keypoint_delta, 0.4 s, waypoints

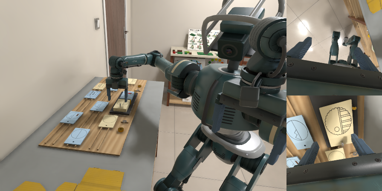R -132 474 934, 0 100 -1, 99 0 -15, 84. L 213 251 315, 0 100 0, -61 0 79, 110. Base. Camera 560, 1 43 90, 100 -2 0

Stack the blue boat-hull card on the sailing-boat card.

R364492441501501501501500501 L499500500 B500500500
